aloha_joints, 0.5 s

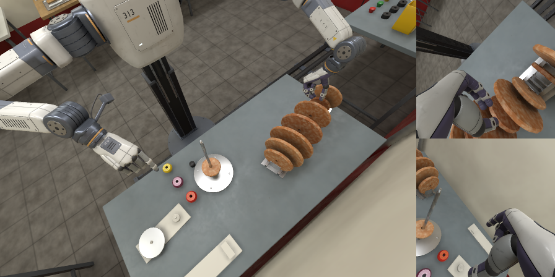R joints 97 84 -103 131 -116 44 -147, 468 -275 1125, 13 6 -99, 90 41 14, 60, tips 15 -5 124, 15 98 125, 6 43 74, -10 41 66, -21 39 59. L joints 80 50 -106 56 -67 80 2, 573 433 945, 39 -19 -90, 92 14 37, 18, tips 15 -14 124, 20 -47 121, 5 -48 120, -10 -38 59, -21 -38 54. Torso joints 831. Base. Camera 797 -174 1634, -45 17 -87, 59 80 -15
[1.394, 0.880, -1.847, 0.975, -1.166, 1.400, 0.033, 0.19, 0.015, -0.014, 0.124, 0.020, -0.047, 0.121, 0.005, -0.048, 0.120, -0.010, -0.038, 0.059, -0.021, -0.038, 0.054, 1.694, 1.475, -1.802, 2.291, -2.032, 0.773, -2.563, 0.63, 0.015, -0.005, 0.124, 0.015, 0.098, 0.125, 0.006, 0.043, 0.074, -0.010, 0.041, 0.066, -0.021, 0.039, 0.059, 0.831, 0.000, 0.000, 0.000]

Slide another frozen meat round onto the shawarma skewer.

[1.258, 1.103, -1.745, 1.098, -0.948, 1.138, 0.332, 0.19, 0.015, -0.014, 0.124, 0.020, -0.047, 0.121, 0.005, -0.048, 0.120, -0.010, -0.038, 0.059, -0.021, -0.038, 0.055, 1.694, 1.475, -1.802, 2.290, -2.031, 0.773, -2.563, 0.63, 0.015, -0.004, 0.124, 0.015, 0.099, 0.125, 0.006, 0.043, 0.074, -0.010, 0.040, 0.066, -0.021, 0.040, 0.059, 0.831, 0.000, 0.000, 0.000]
